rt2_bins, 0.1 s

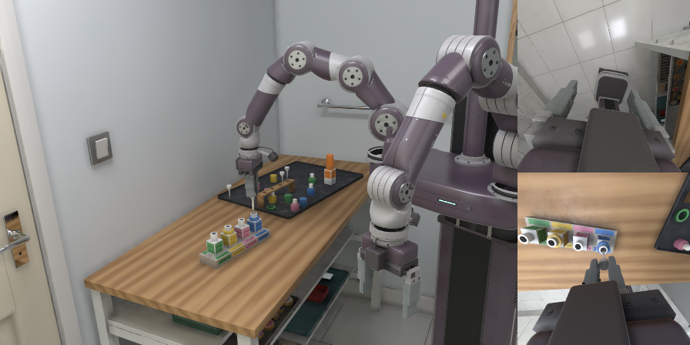R 298 -548 170, 0 0 -100, -83 -55 0, 19. L 482 172 212, 0 0 -100, 0 -100 0, 94. Base. Camera 1115 688 742, -53 -78 -32, -81 58 -5

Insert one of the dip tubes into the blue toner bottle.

0 127 129 125 128 126 128 215 128 128 128 128 128 128 0 128 128 128
